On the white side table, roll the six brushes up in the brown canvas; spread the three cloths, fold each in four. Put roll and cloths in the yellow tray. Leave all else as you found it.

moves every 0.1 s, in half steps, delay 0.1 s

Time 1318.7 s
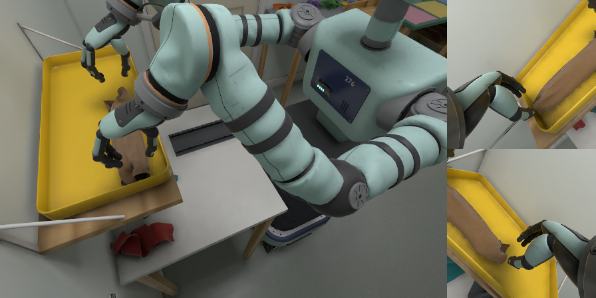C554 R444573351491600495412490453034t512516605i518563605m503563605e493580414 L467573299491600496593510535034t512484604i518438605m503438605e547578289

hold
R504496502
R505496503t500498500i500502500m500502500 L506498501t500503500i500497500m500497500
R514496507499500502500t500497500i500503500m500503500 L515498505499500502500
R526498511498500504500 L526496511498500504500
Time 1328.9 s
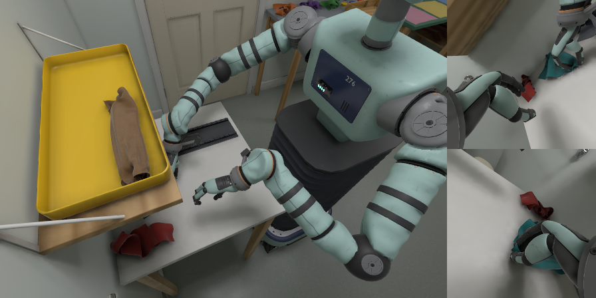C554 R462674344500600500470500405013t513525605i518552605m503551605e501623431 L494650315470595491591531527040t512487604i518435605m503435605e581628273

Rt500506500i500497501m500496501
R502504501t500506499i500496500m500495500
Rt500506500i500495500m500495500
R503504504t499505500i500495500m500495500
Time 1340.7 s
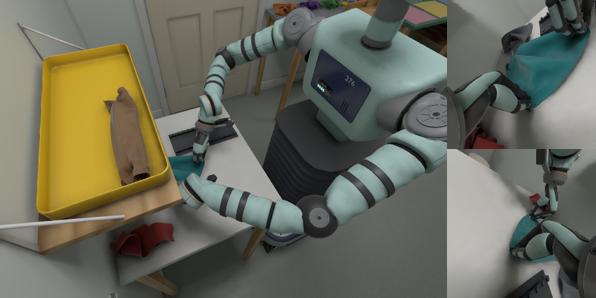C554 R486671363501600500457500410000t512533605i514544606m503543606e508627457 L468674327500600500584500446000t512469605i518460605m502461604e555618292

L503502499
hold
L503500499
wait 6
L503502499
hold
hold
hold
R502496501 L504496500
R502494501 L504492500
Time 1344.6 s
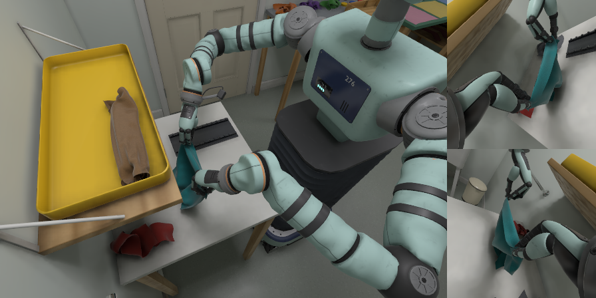C554 R479632354496599488469487406000t512533605i514544606m503543606e497608452 L493632313487599503596513477000t512468605i518460605m503460604e579602261

R496442498497498501500 L511442501501492503500
R497444496497496501500 L509446500501492503500
R499450497497498501500 L507452499501494503500
R498456499497498501500 L506458501501496503500
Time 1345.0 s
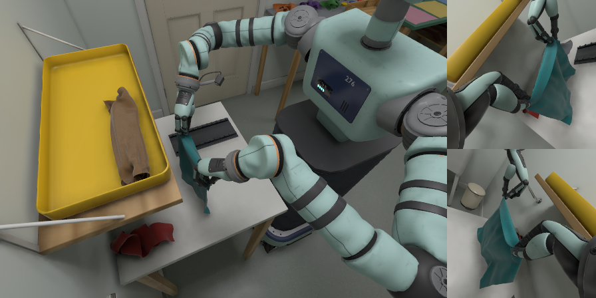C554 R477620353496599485472485405000t512533605i514544606m503543606e494601451 L494619313484599502597516484000t512468605i518460605m503460604e578595260

R498466499497498501500 L506466501499496502500
R500474500 L504472500
R502484501
L502494501
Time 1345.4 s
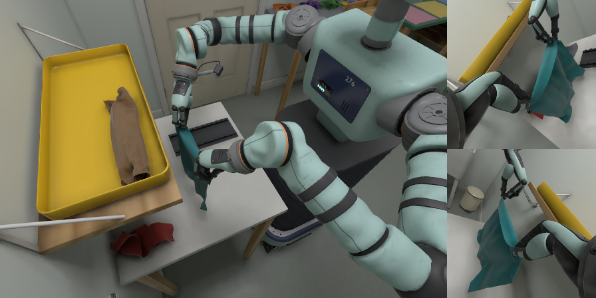C554 R477612353495599483473483405000t512533605i514544606m503543606e493597451 L495612313483599502598517486000t512468605i518460605m503460604e578590259

hold
hold
hold
hold
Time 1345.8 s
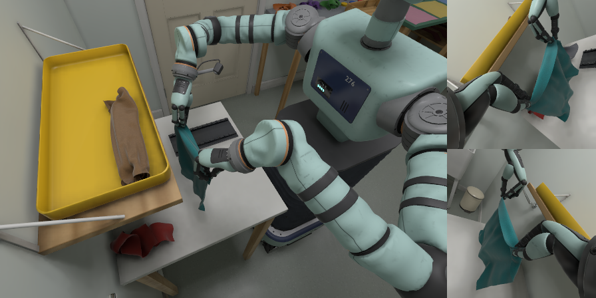C554 R477612353496599483473483405000t512533605i514544606m503543606e493597451 L495612313483599502598517486000t512468605i518460605m503460604e578590259

hold
hold
hold
hold
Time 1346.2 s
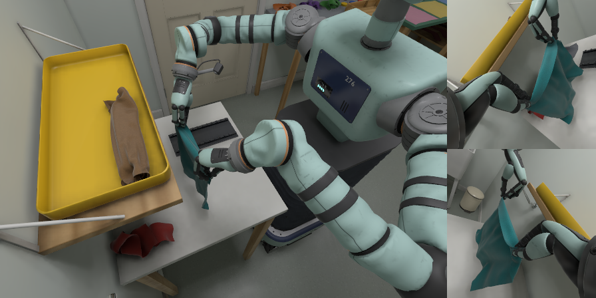C554 R477612353496599483473483405000t512533605i514544606m503543606e493597451 L495612313483599502598517486000t512468605i518460605m503460604e578590259

hold
hold
hold
hold
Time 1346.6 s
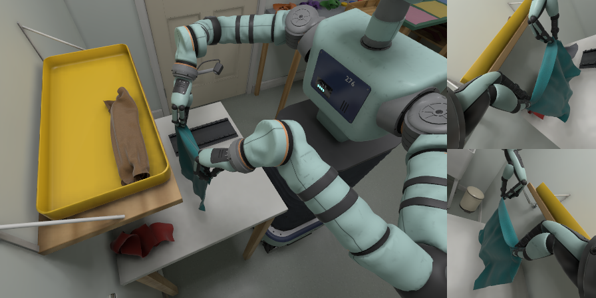C554 R477612353496599483473483405000t512533605i514544606m503543606e493597451 L495612313483599502598517486000t512468605i518460605m503460604e578590259

hold
hold
hold
hold
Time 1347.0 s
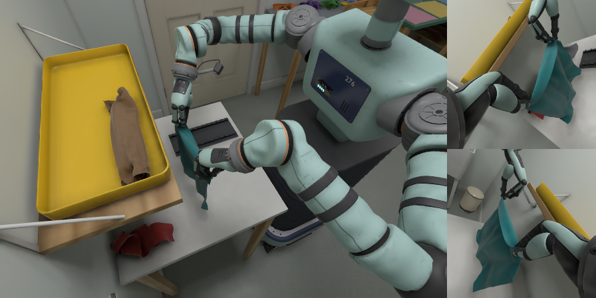C554 R477612353496599483473483405000t512533605i514544606m503543606e493597451 L495612313483599502598517486000t512468605i518460605m503460604e578590259

hold
hold
hold
hold
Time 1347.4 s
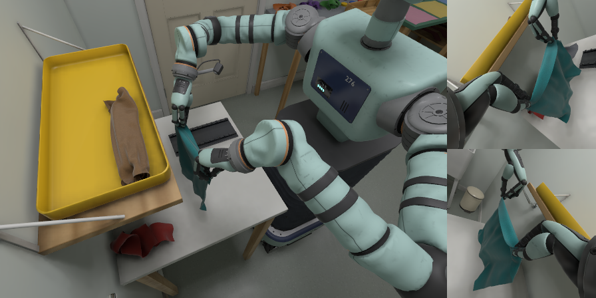C554 R477612353496599483473483405000t512533605i514544606m503543606e493597451 L495612313483599502598517486000t512468605i518460605m503460604e578590259

hold
hold
hold
hold
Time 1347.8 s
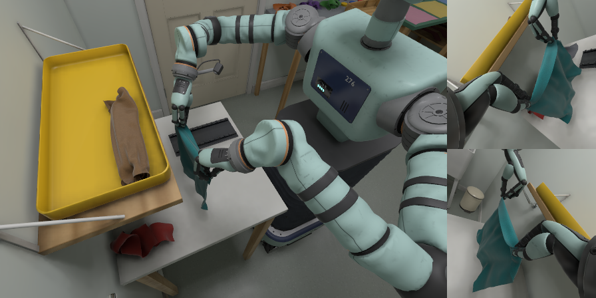C554 R477612353496599483473483405000t512533605i514544606m503543606e493597451 L495612313483599502598517486000t512468605i518460605m503460604e578590259

hold
hold
hold
hold
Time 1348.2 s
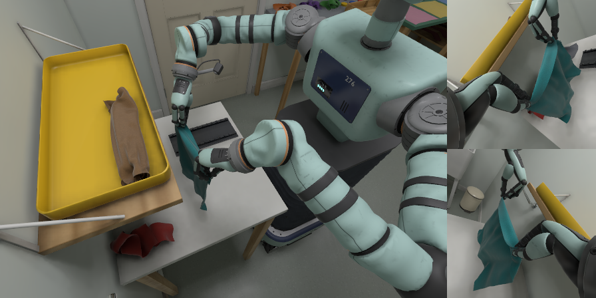C554 R477612353496599483473483405000t512533605i514544606m503543606e493597451 L495612313483599502598517486000t512468605i518460605m503460604e578590259

hold
hold
hold
hold
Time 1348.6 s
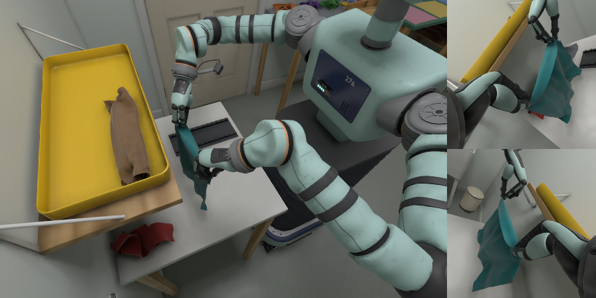C554 R477612353496599483473483405000t512533605i514544606m503543606e493597451 L495612313483599502598517486000t512468605i518460605m503460604e578590259

hold
hold
hold
hold
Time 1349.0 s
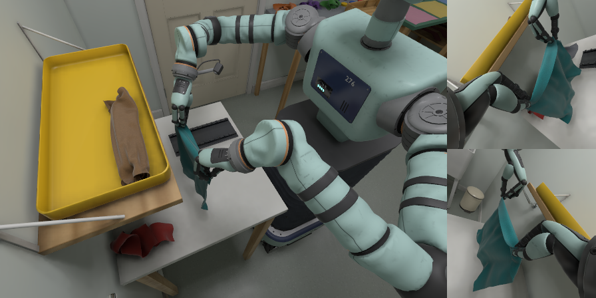C554 R477612353496599483473483405000t512533605i514544606m503543606e493597451 L495612313483599502598517486000t512468605i518460605m503460604e578590259

hold
hold
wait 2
R499502502500498500500 L501500498500498500500
R497506501 L499506497500496500500
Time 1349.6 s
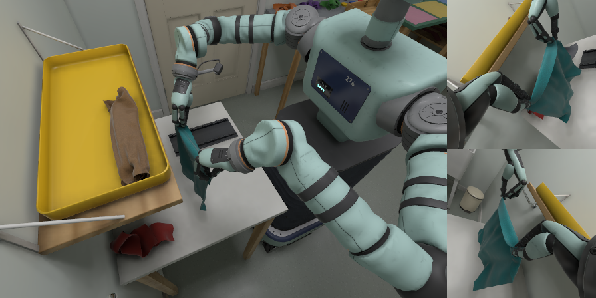C554 R477612353496599483473483405000t512533605i514544606m503543606e493597451 L495612313483599502598517486000t512468605i518460605m503460604e578590259

R494510499499496502500e502520492 L497512496499494502500
R494514499499494502500 L496514494499492502500
R492516498500494500500 L495516493500492500500
R492518498500494500500 L495516493502492501500
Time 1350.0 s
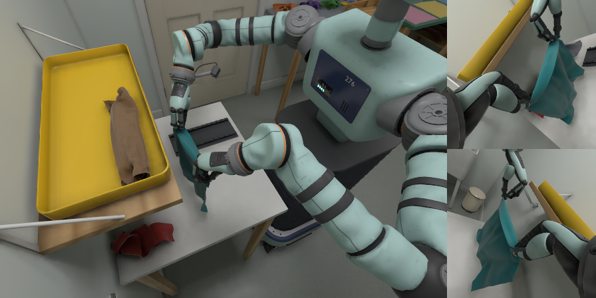C554 R475615352496598483476482404000t512533605i514544606m503543606e494600450 L494615312482598501598518490000t512468605i518460605m503460604e578592259

R493518501500494500500 L495516493500492500500
R493514501500496500500 L496514494500492500500
R494510499499496502500 L496510494500494500500
R496506500 L498508495500496500500
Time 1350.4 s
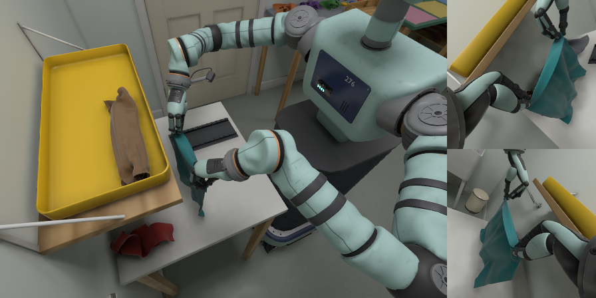C554 R473619352497598483480483404000t512533605i514545606m503544606e494603449 L492619310482598501598518497000t512468605i518460605m503460604e577594260

R499502502
hold
hold
hold
hold
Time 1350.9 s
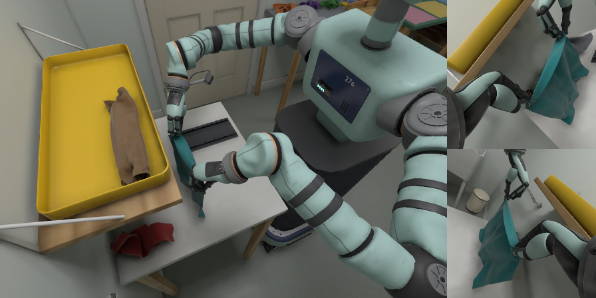C554 R473620352497598482481482403000t512533605i514545606m503544606e495604449 L492620310482598501598518498000t512468605i518460605m503460604e577595260

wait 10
R505500503500498500500 L506502501
R509506504 L510506503
R511510505502496501500 L512510504
R514514507502496501500 L515514505
R516518508500496500500 L517518506
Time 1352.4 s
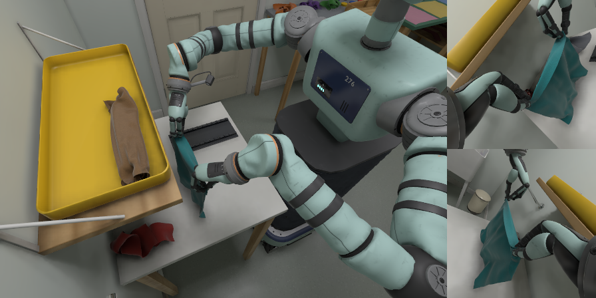C554 R474622352497598482483482403000t512533605i514545606m503544606e495605450 L493622310482598501598518498000t512468605i518460605m503460604e578596260

R518520509500496500500 L519520507
R521520508 L521520508
R522522509500498500500 L522522509
R521524511502498501500 L522524509
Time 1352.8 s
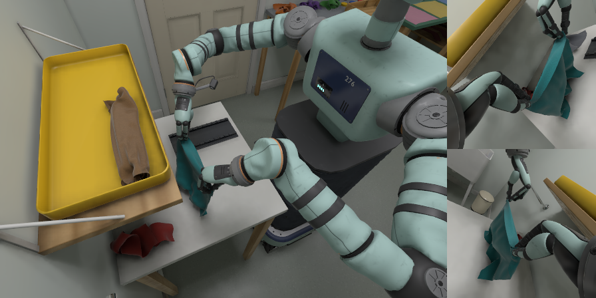C554 R477627353498598482486482403000t512533605i514545606m503544606e497608452 L496627312482598500598518498000t512468605i518460605m503460604e580599259

R523526512 L524528510
R526530511503500499500 L526530511499500497500
R528532512 L528532512
R529536514503500499500 L530536512499500497500
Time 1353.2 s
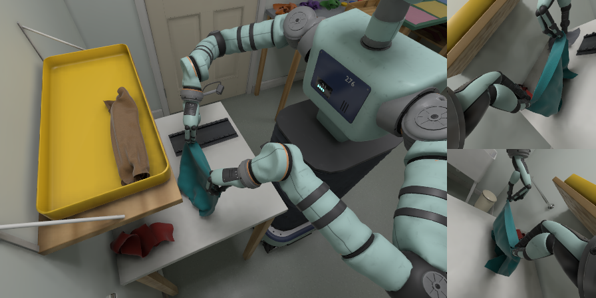C554 R482634355498599483487483402000t512533605i514545606m503544606e499611455 L501634314483599500599517498000t512468605i518460605m503460604e583603259

R532538516503500499500 L531538513
R533538514504500500500 L533538514500500496500
R533536514504500500500 L533536514
R535536515504500500500 L533536514500500496500
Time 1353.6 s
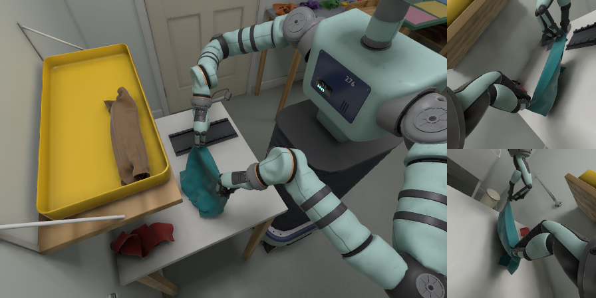C554 R489643358498599486487485402000t512533605i514545606m503544606e502616459 L508643317485599500599515498000t512468605i518460605m503460604e586608259

R534534517505500498500 L533534514500500496500
R532530516 L533530514500500496500
R532526516504500500500 L533526514500500496500
R535522515504500500500e516520508 L535522515500500496500
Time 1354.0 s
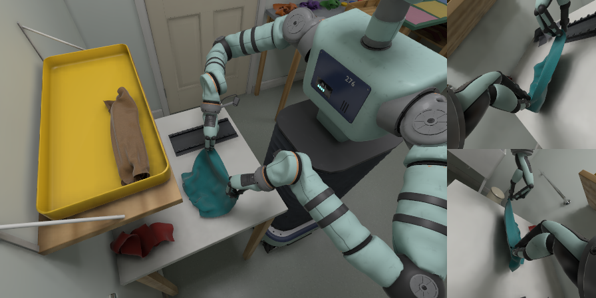C554 R496651362499599488486488402000t512533605i514545606m503544606e505620462 L515651320488599500599512499000t512468605i518460605m503460604e589613260

R535522515504500500500 L535520515500500496500
R537520516504500500500 L537520516500500496500
R540518518505500498500 L538520517500500496500
R539518520505500498500 L540518518500500496500
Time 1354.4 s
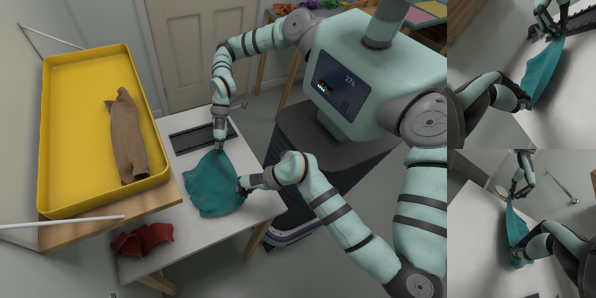C554 R504656365499600491486491401000t512533605i514545606m503544606e509624464 L522656323491600500600509499000t512468605i518460605m503460604e592617261

R540518518504500500500 L543518517498500495500
R542518519504500500500 L543518517498500495500e507512504
R539516520507500499500 L540516518500500496500
R536512518 L537514516501500494500
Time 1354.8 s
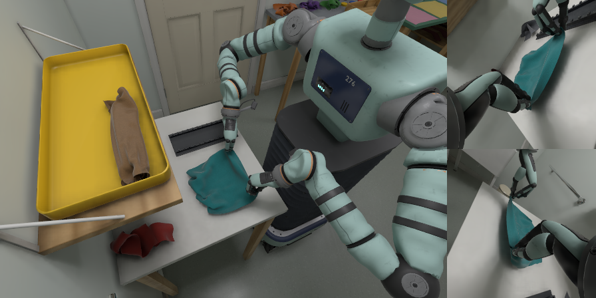C554 R513661369499600495486495401000t512533605i514545606m503544606e512627467 L531661327494600500600506499000t512468605i518460605m503460604e594621262

R535512515504500500500 L535512515
R533510514504500500500 L531510513500500496500
R527508513504500500500 L528508512500500496500
R521506511 L522506509
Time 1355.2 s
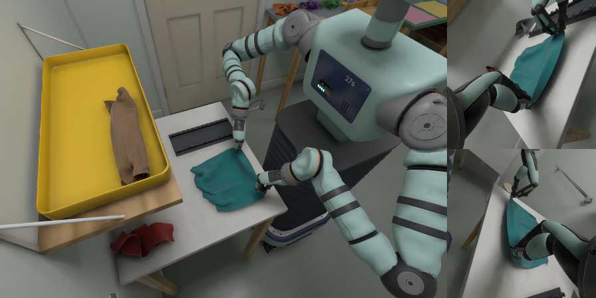C554 R520664372499600498486498401000t512533605i514545606m503544606e515629469 L539664331498600500600502499000t512467605i518460605m503460604e597625264

R516502508503500499500 L517502506499500497500
hold
hold
hold
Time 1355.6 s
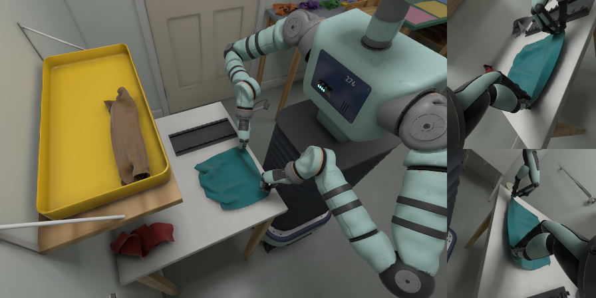C554 R524665374500600500486500401000t512533605i514545606m503544606e516630469 L542665332500600500600500499000t512467605i518460605m503460604e598627264

hold
R499504502 L499504497500504500500
R496512500500498500500 L496512498
R496514498 L496514498500504500500
R496514498502498501500 L497512496500506500500
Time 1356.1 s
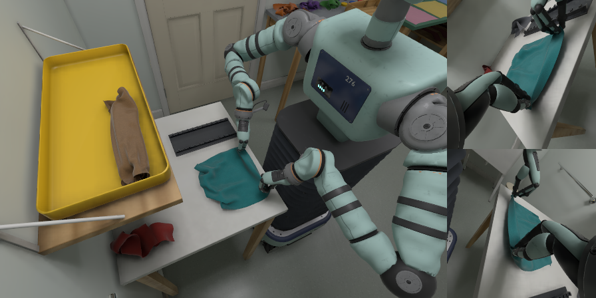C554 R523667374500600500487500401000t512533605i514545606m503544606e517630470 L542667332500600500600500498000t512467605i518460605m503460604e598627264

R494514499 L496512496
R494512499 L495514497500504500500
R494512499500498500500 L496514498498506499500
R496514500 L497512496497506501500
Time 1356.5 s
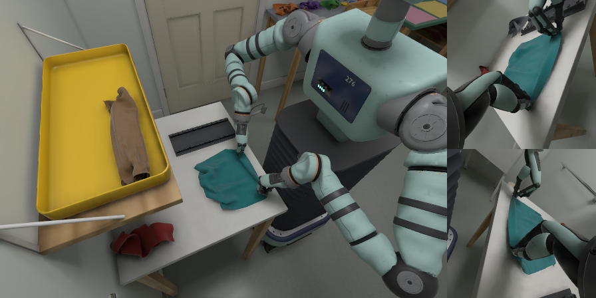C554 R522670373500600500488500401000t512533605i514545606m503544606e518632469 L540670332500600500600500494000t512467605i518460605m503460604e599627264

R496514500 L496514496500504500500
R494512499500498500500 L497514496500504500500m501505498
R497508501t502517493i503489495m500494496 Lt502485494i498509496m501502499
R498506504502500501500t501508497i503495498m500499498 L504504497t501493498i499501499m501498500
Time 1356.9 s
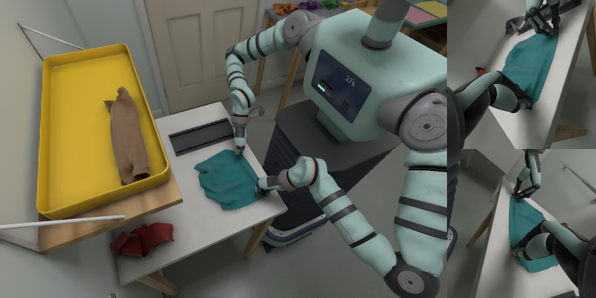C554 R521673373500600500490500401000t512533605i514545606m503543606e518632469 L540673331500600500600500490000t512467605i518460605m503460604e599627264

R497506505t500497499i502504499m500506499 L504504497t501503500i499492500m500491501
R499506506t500499500i501501500m501502500 L505502498t501500500i500496500m500495501
R501504507t500494499i501507499m501507500 L505502498t500507500i500491499m500489501
R501500507t500496500i501504500m500504501 L505502498t500505500i500494499m500495500
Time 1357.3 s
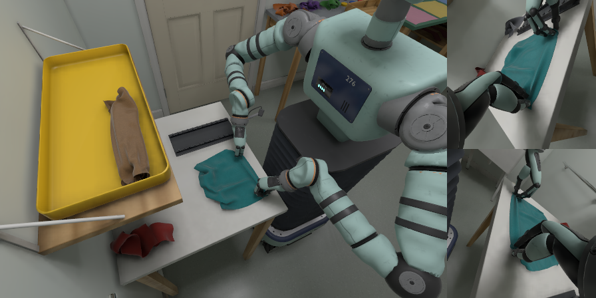C554 R521674373500600500490500401003t513531605i517547605m503547605e518632470 L540674331500600500600500490000t513467604i518454605m503454605e600627264

R501502507t500493500i500509499m500509500 L505500498t500512501i500489499m500491500
R502500505t500497500i500505499m500506500 L505500498t500510501i499492500m500495500
R502500505t500495500i500509499m500510500 L505500498t500514500i499490500m500491500
R500500504 L507500499t499513500i500497501m500493500
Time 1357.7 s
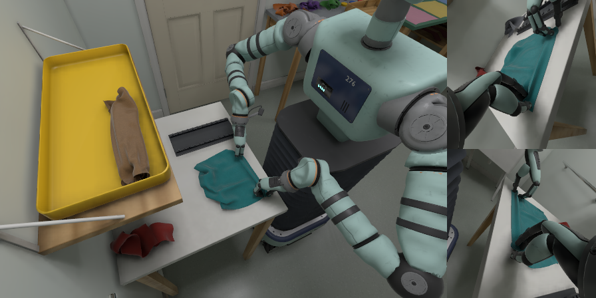C554 R521674375500600500490500401015t513526605i518554604m504553604e519631471 L541674331500600500600500490014t513472604i518445604m503447605e601627263

R500500504t500495500i499508500m500510501 L507500499t499514500m500492500
R500498504t500495500i499506500m500509501 Lt499512500i501499501m500492500
R502498505t500495500i499505501m500508501 L504500500t499509500m500493500
R500500504m500506501 L507500499t499502500m500496500
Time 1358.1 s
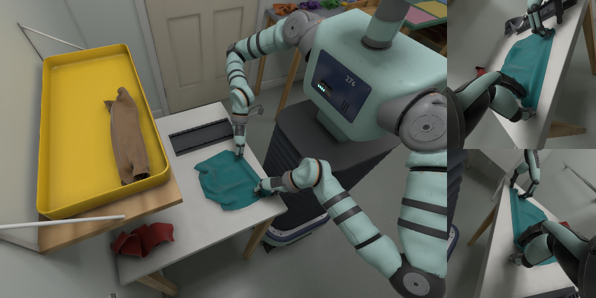C554 R521674376500600500490500401028t513521604i518563604m504562604e519631472 L542674331500600500600500490034t513486604i518441605m503438604e602627263

R501500503 Lt500488499i500505499m500503500
R502498501t500494500i500504500m500507501 L503498499t501484499i500507499m500506500
R500492500i500504500 L502492501t501489499i500504499m500504500e493490496
R500484500 L502484501t500502501i500495501m500499501
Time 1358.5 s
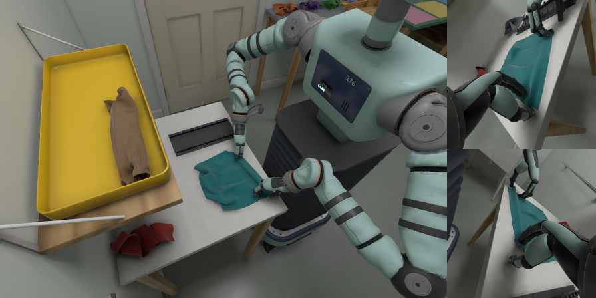C554 R521674376500600500490500401036t513517604i517566605m504567605e519631473 L543674331500600500600500490028t513481603i518443605m503438604e603627263

R502480501i500499501m500500501 L502478501t500509502i500490501m500495501
R502478501i500497500m500496500 L500478500t500510502i500491501
R503478499m500495500 L500478500
R500480500 L500478500500502500500t500503500
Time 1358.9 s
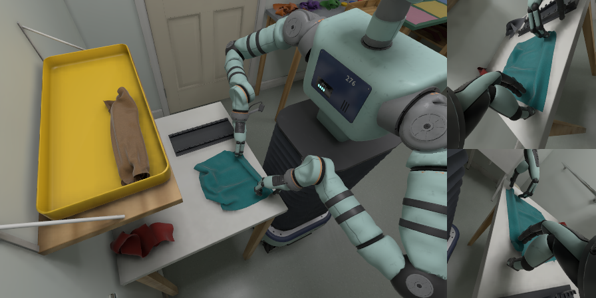C554 R521670376500600500490500401043t512513604i517568605m504570606e518629473 L543670331500600500600500490036t513484605i518436605m503436605e601624262

R484480501497504501500m500498500 L489480490502504501500
R470478503497508501500 L479480480501504503500
R464480505497510501500 L474480476500506504500
R462480504497510501500 L474480476500506504500
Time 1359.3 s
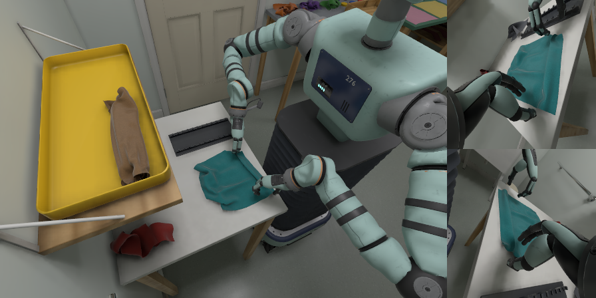C554 R517666377500600499487499401040t512513604i517566605m504566605e516626473 L540666328499600500599501488040t513487605i518435605m503435605e600620260

R462480504497510501500e496490507 L474478476501506503500
R464480505497510501500 L475480474501506503500
R464480505497510501500 L475480474500506504500
R462480504496510503500 L474480476500506504500
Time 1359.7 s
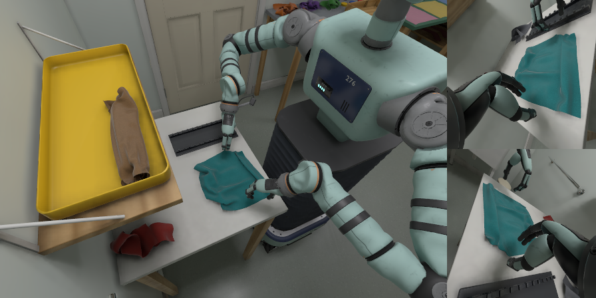C554 R509662377500600497479497402040t512513604i517566605m504566605e515623475 L534662323497600501598503483040t513487605i518435605m503435605e600613257

R464480505495510502500 L474478476501508503500
R465480503496510500500 L474478476501508503500
R464480505497510501500 L477480475500506504500
R464480505496510503500 L477480475500506504500
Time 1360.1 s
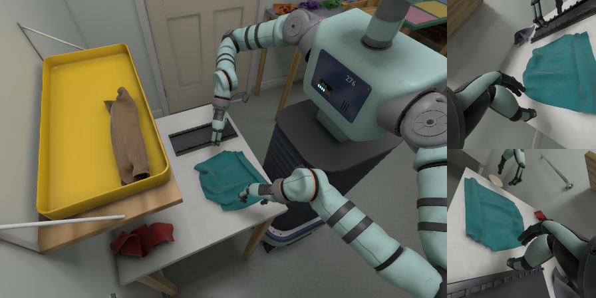C554 R500658378499600494472494404040t512513604i517566605m504566605e514620476 L528658317494600501597506477040t513487605i518435605m503435605e600607254

R465480503496508503500 L474480476501506503500
R467480504497508501500 L476482477501506503500
R479486503 L487486487
L497492496
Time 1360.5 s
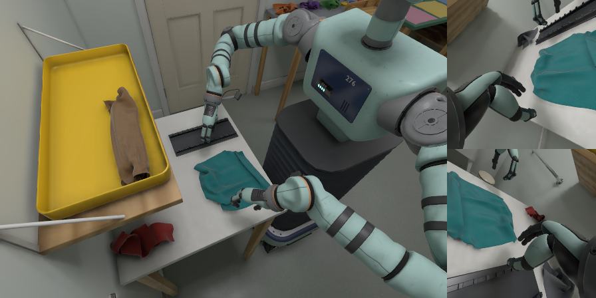C554 R492654378497600492466492406040t512513604i517566605m504566605e512617476 L522654312492600502596508473040t513487605i518435605m503435605e600602253

hold
L502498501
hold
hold
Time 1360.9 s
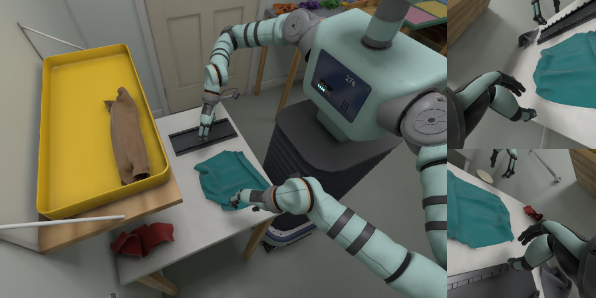C554 R491654379497600492465492407040t512513604i517566605m504566605e512616476 L521654311492600502596509473040t513487605i518435605m503435605e600601253

L502498501
L502500501
hold
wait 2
R510502498500504500500t500505500i500496501m500495500 L511500510503496499500t500494500i500505500m500505500
